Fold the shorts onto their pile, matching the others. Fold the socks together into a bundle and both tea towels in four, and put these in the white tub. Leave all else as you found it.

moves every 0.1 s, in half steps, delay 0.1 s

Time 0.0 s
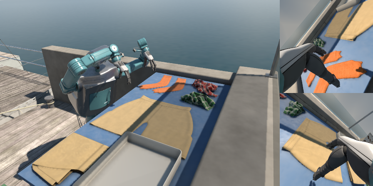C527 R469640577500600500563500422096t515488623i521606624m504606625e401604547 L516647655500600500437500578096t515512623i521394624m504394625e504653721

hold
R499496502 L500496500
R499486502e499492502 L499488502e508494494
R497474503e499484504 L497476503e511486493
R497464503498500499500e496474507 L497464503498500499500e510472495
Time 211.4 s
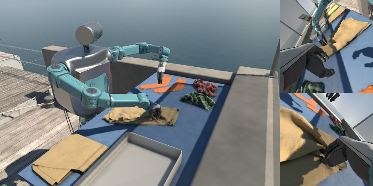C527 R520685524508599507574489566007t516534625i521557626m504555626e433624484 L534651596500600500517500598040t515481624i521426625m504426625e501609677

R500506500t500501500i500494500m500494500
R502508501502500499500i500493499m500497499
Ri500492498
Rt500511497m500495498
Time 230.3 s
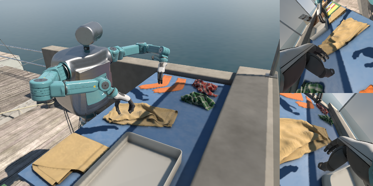C527 R471654496501600500595499530045t515517624i521577626m504577625e385597454 L534651596500600500517500598040t515481624i521426625m504426625e501610677

R470500487499508502500
R479500492
R489500495500502500500
hold
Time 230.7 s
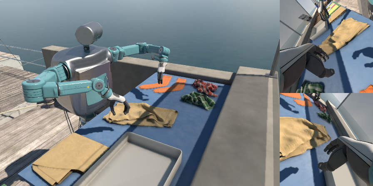C527 R467654494500600500596500526045t515517624i521577626m504577625e380597454 L534651596500600500517500598040t515481624i521426625m504426625e501610677

R500500500
hold
B499501499
B496504493
B492511482
B486520468
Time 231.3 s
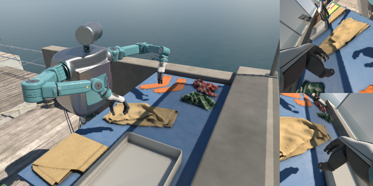C527 R466654494500600500597500525045t515517624i521577626m504577625e378597455 L534651595500600500518500598040t515481624i521426625m504426625e501610677

B481528456
B476534446
B473539437
B471544431
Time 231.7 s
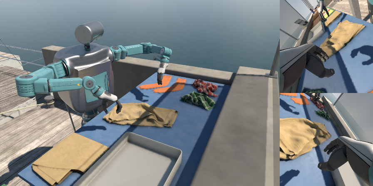C527 R451654500500600500599500510045t515517624i521577626m504577625e355597478 L534651590500600500533500595040t515481624i521426625m504426625e516610675

B470546427
B469547426
B470546427
B472544431
